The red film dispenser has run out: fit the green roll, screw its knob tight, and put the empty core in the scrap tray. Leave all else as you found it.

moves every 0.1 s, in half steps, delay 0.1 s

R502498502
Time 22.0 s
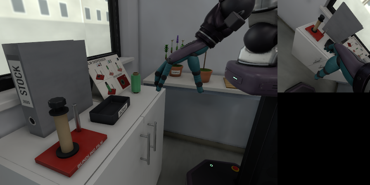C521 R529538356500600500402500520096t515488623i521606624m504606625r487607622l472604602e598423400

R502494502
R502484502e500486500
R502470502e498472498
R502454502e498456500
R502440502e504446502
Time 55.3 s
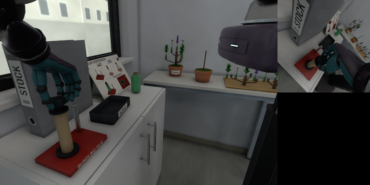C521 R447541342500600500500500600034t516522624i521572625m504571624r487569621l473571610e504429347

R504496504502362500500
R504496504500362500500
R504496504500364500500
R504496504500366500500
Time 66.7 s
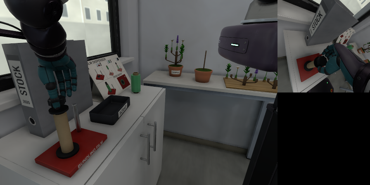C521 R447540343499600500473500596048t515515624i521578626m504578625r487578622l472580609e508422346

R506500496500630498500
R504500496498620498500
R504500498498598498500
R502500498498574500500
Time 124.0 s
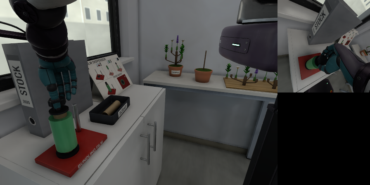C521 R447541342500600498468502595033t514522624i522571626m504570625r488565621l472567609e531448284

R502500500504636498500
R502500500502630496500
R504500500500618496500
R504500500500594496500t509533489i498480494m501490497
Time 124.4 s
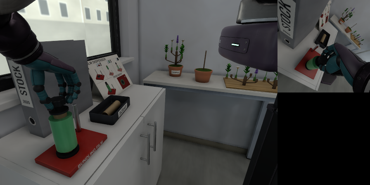C521 R447541342498600500541501591033t511523624i522571626m504571626r488565621l472567609e521462289

R504500500500568496500
R504500500500538498500t510533488
R504500500498518498500
hold
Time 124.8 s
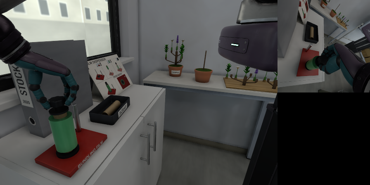C521 R447541342499600501571500570033t512523624i522571626m504571626r488565621l472567609e512465299

hold
hold
R504500502500496498500t507525493i498484496m500492498
R504500502500488498500t502509498i499494499m500497499e509506491
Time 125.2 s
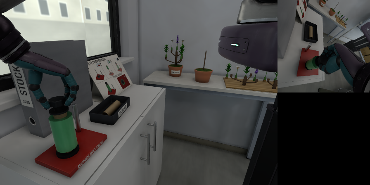C521 R447541342499600500573501569033t513523624i522571626m504571626r488565621l472567609e511465300

R504500500500472498500t500499500i500501500m500501500r500501500l500501500
R504500500500450498500t500497500i501503500m501504500r500504500l500504500
R504500498500424498500t500496500i501505500m501506500r500506500l500506500e554490441
R504500498500402500500t501493500i500507500m500508500r500511500l500511500
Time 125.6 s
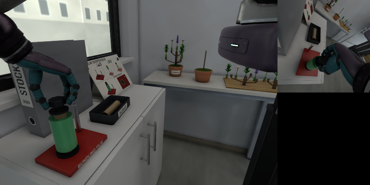C521 R446541343499600500560500580040t513519624i522574626m504574626r488567621l472570609e514464297

R504500498500382500500t501495500i499504500m500504500r500510500l500509500e583472425
R504500498500370500500t501498500i499501499l500506500
R506500498502364498500t501501500m500499499
R506500498502362498500m500499500l500501500
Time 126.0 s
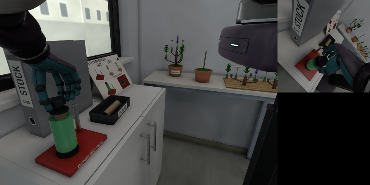C521 R446541343499600498500502600049t514514624i521578625m504579626r488578621l472580609e526459286

R506500498502360500500t501501500m500499500
R506502500502362500500
R508502501502376502500
R506500498502390502500
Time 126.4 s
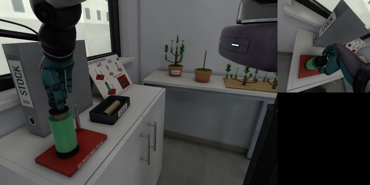C521 R447542343501600498431502573048t515515624i521578625m504578625r488578621l472580609e530439289

R504496494502400502500
R501492492500404502500
R499490490498406504500
R497490492496408504500
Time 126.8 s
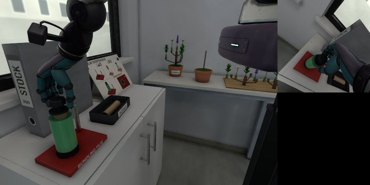C521 R448543343502600501403502525048t515515624i521578625m504578625r488578621l472580609e519416321

R496490494496408504500
R498490496496408502500
R498492498498408502500
R498492500498406502500
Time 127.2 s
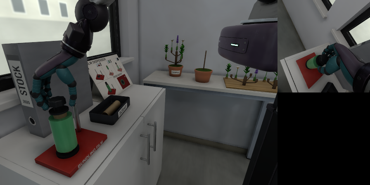C521 R448542342502600500403502475048t515515624i521578625m504578625r488578621l472580609e515413360

R496492502498404502500
R494488506496398504500e535664731
R491486509496388504500
R493488512496376502500e510686621
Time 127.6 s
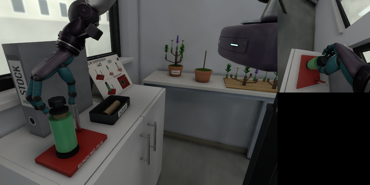C521 R448542341502600502430503428048t515515624i521578625m504578625r488578621l472580609e518429397

R495492508496366502500e482666553
R500494506496364500500
R502496502496370500500
R502496500496384498500
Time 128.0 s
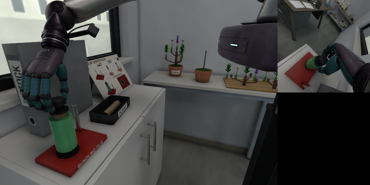C521 R447541342500600502495502400048t515515624i521578625m504578625r488578621l472580609e517455411

R504498500496408498500
R504498500498434498500
R504498502498460498500
hold
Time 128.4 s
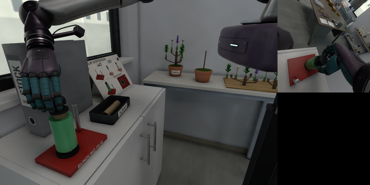C521 R447541342500600500543500410048t515515624i521578625m504578625r488578621l472580609e508463402

hold
hold
hold
R502500500502504500500t500507500i500493500m500493500r500493500l500493500
R502500500502512500500t500512500i500488500m500488500r500488500l500488500
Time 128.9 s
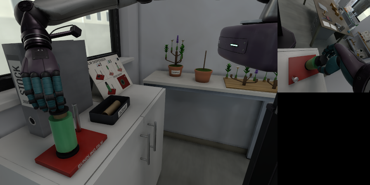C521 R447541342500600500548500412048t515515624i521578625m504578625r488578621l472580609e507464400

R502498500500528500500t500512500i500489500m500489500r500489500l500489500
R502498502500548500500t500499500i499500500m500499500r500495500l500495500e529490540
R502498502500574500500t501512497i499495498m500498498
R502500502500598502500t503526493i499488497m500494497
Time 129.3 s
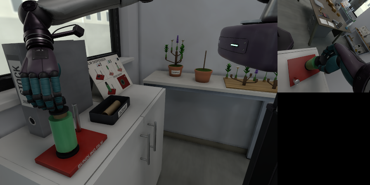C521 R447541342501600501537500407036t515520625i521572626m504571626r488566621l472568609e509463403

R502498502500618502500t504534488i500482495m500490496
R502498500498628502500t503532489
R502498498498634502500t503532489i499480495m501488497r500498500l500498500
R504500498498634502500
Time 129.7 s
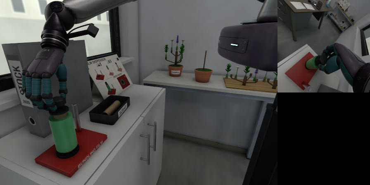C521 R447541342501600501478502402034t515523624i522573625m504571625r488567621l472568609e518453411

R504500498498626502500
R504500498498614502500
R502500500500604500500
R502500500500596500500
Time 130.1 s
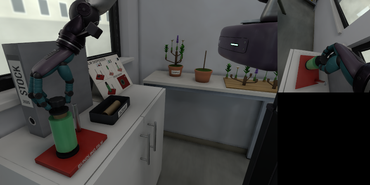C521 R447541342502600500420501440034t513523624i521572625m504571626r488565621l472567609e518426395

R500500502502592500500
R500500502502590502500t507532489m500487496
R500500502504590500500
R502500502504588500500
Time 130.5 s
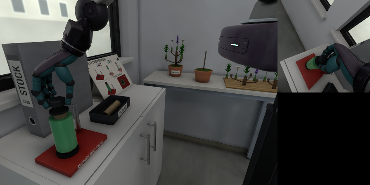C521 R447541342501600498401501489034t514523624i521572625m504571626r488565621l472566609e515412356

R502500500504588500500
R502500500502588500500
R500500498502588500500t501532488m501490496
R500500498502590500500e573652280
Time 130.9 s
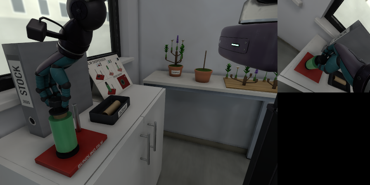C521 R447541343501600498407501538033t519523624i521572625m504570625r488565621l472566609e521417318

R500498498504602500500t499533489
R500498496504618500500e550694359
R500498496504630500500
R500498498504636500500
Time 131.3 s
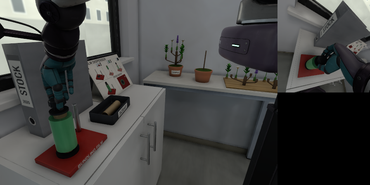C521 R447541342500600498441502581034t517522624i521571625m504569625r488565621l472566609e531442287

R502498500504638498500
R504500500502636498500
R504498500502630496500
R504498500502618496500
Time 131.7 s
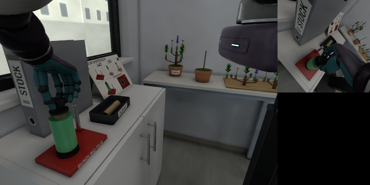C521 R447541342498600499513502599034t512522624i521571625m504571625r488565621l472566609e525461286

R504498500500596496500t507534488
R504498500500570496500
R506498500498542498500
R504498500498522498500
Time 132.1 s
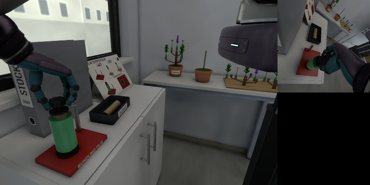C521 R447541342498600501566501575034t512523624i521571625m504571625r488565621l472566609e513465297

Rt508533489m500488497
hold
hold
R504498500500498498500
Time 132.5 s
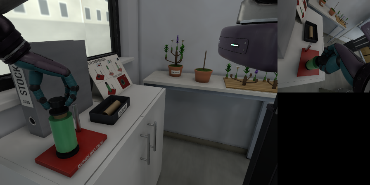C521 R447541342498600500573501568034t513522624i521571625m503571626r488565621l472566609e511465299

R504498500500496498500t504519495i500489498m501494498
R504498500500492498500t500502500i500499500m500499500
R504498500500482498500t500498500i500502500m500502500r500502500l500502500
R504500500498464498500t500497500i500504500m500504500r500505500l500505500e524502472
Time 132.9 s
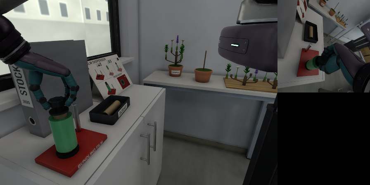C521 R447541342499600501572500569035t513521624i521572626m503571626r488565621l472566609e512465299

R504500498498440498500t501492499i500508499m500508499r500513500l500513500
R504500498500414500500i500505500m501506500r500511500l500512500
R504498496500394500500t501497500i500502500m501503500
R504498498502378500500t501501500i500499500e585468427
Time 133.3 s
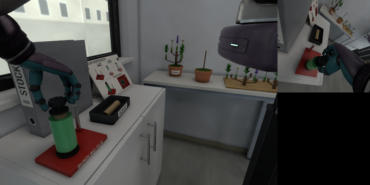C521 R446541343499600499551501586049t514514624i521579625m503578626r488576622l472578609e517464293

R504500498502368500500r500501500
R504500500502364500500t501502500
R506500500502362500500
R506500502502362500500
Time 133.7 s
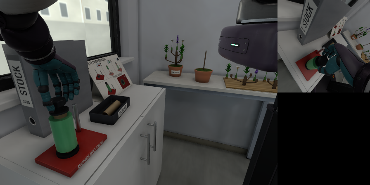C521 R446541342499600498483502599048t515515624i521578625m504579626r488578621l472580609e530456283

R508502503502368500500
R506500500502380502500
R504496498502394502500
R500492494500402504500
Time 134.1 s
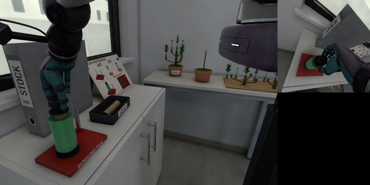C521 R447543343502600499422502562047t515516624i521578625m504578626r488578621l472580609e526430298

R499490492498406504500
R499490492498408504500
R496488494496408504500
R498490496496408504500
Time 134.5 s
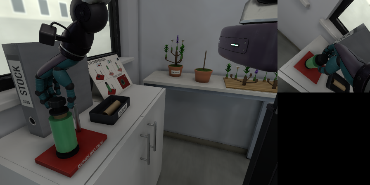C521 R448543343502600500401502514047t515516624i521578625m504578626r488578621l472580609e517413335

R496490498496410502500
R498492500496410502500
R496490502498406502500
R496490506498402504500
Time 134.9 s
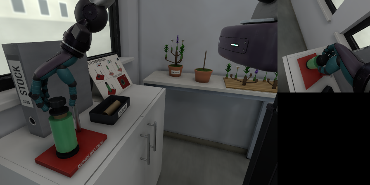C521 R448543341503600501407503464047t515516624i521578625m504578626r488578621l472580609e515416373

R493488508496394504500e534678715
R493488512496382504500e523694662
R493488512496372502500e500678592
R497492508496366502500
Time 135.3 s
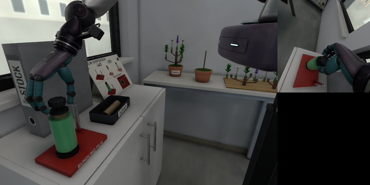C521 R448542341502600502442502419047t515516624i521578625m504578626r488578621l472580609e519439407

R500494504496368500500
R502498502496374498500
R502498502496392498500
R504498502498418498500
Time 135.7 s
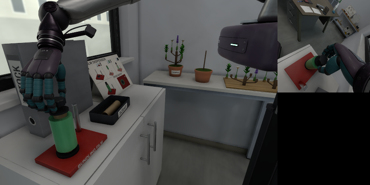C521 R447541342500600501511501401047t515516624i521578625m504578626r488578621l472580609e513460408

R504496502498446498500
R504496502500470498500
hold
hold
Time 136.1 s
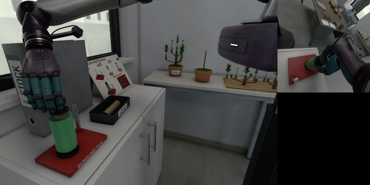C521 R447541342500600500547500412047t515516624i521578625m504578626r488578621l472580609e507464400

hold
hold
R502500500500504500500t500511500i500488500m500487499r500488500l500488500
R502500500500512500500
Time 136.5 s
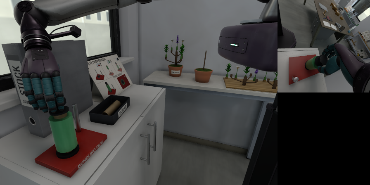C521 R447541342501600501548500413047t515516624i521577625m504578626r488578622l472580609e507464400

R502498500500528500500t500511500i500490500m500492500r500490500l501490500
R502498502500548500500t501505499i500497499m500500499r500497500l501497500
R502500502500576502500t502519495i499491497m500497498e542480557
R502500502500598502500t504531490i499484495m500492497
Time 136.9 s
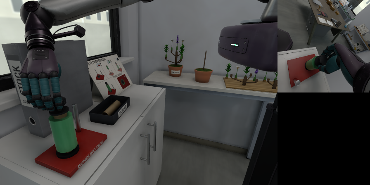C521 R447541342501600501533500405036t514521625i521572626m504571626r488566622l473568609e509463402

R502498502500616502500t504533489i499481495m500490497
R502498500500628502500i499479495m500489497r500499500l500499500
R502500498498634500500t503532489i499479494r500498500l500498500
R504500498498634502500m501489497
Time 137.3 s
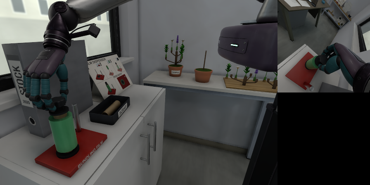C521 R447541342501600502470502405034t515523624i521572626m503571625r488566622l473568609e518453411

R504502498498626502500
R504502498498614502500
R502500500500604502500
R502500502500598502500t507533489
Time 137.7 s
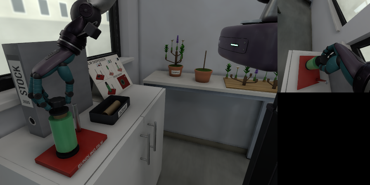C521 R447542342502600499416501446033t512523624i522571625m504571625r488564622l473566609e518426394

R500500502502594502500
R500500502502590500500
R502500502504590500500
R502500502504590500500
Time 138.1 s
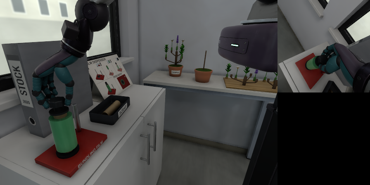C521 R447542342501600498400501495034t514523624i522572625m504571625r488564622l473566609e515412356

R502502502504590500500
R502502500502590500500
R502500500502590500500
R500500498502592500500
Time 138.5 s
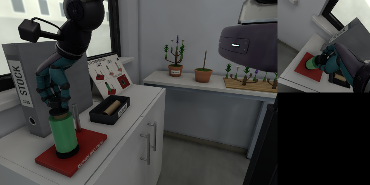C521 R447542343501600498410502545033t517522624i522572625m504570625r488564622l473566609e521418317

R500498498502604500500e569688314
R500498496502618500500e545690369
R500498496504630500500e513666427
R500500498504636500500
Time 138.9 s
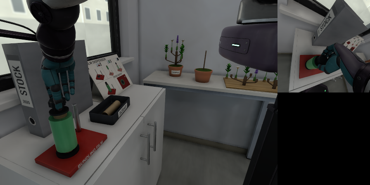C521 R447541342500600497451503587033t516522625i522571625m504569625r488564622l473566609e531443287

R500500498504638498500
R502500500504636498500
R502500500502628496500
R504500500502616496500
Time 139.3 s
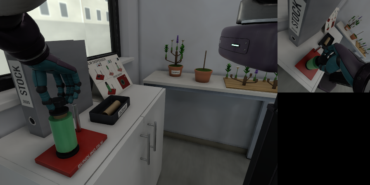C521 R447542342498600499525502597034t513522624i521571625m504571626r488564622l473566609e525461286

R504498500500592496500
R504498500500568496500t508533488e448524557
R504498500500540498500
hold
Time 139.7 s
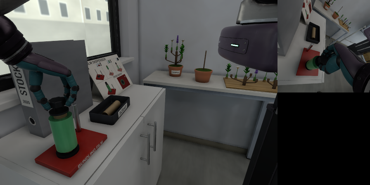C521 R447542342499600500569501573034t513523624i522571625m504571626r488564622l473566609e513465297

hold
hold
hold
R504500500498496498500t506525492i499485496m500492497
R504500500498488498500t502509498i499495499m500497499
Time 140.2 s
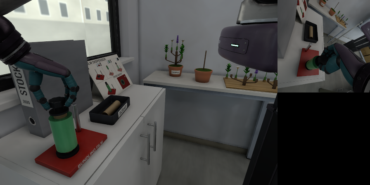C521 R447542342498600501573501569033t514523624i522571625m504571626r488564622l473566609e512466299

R504498500500472498500t500499500i500501500m500501500r500501500l500501500
R504498500500450498500t500497500i500503500m500503500r500504500l500504500
R504500500500424498500t500496500i501505500m500505500r500506500l500506500
R504500498500402498500t501493500i500508500m501508500r500513500l500513500
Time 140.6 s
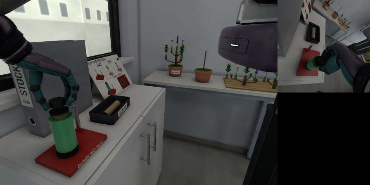C521 R447541343499600500564501577038t514520624i521573625m503572626r488565622l473567609e514465296

R504500496500382498500i500503500m501504500e585470425
R504500496502370500500t501498500
R504500498502364500500t501501500
R506500498502362500500
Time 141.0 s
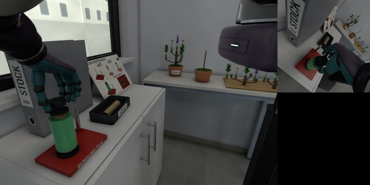C521 R446541342499600499510502599050t515514624i521578625m504578626r488578622l473580610e526460286

R506500500502360500500
R508502501502362500500t500501500
R508502501502374500500
R506500498502390502500
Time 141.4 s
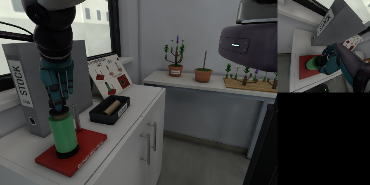C521 R447542343501600498438502579048t515515624i521578625m504578626r488578622l473580609e530440289

R502496494502400502500
R501492492500404504500
R499490490498406504500
R499490492498408504500
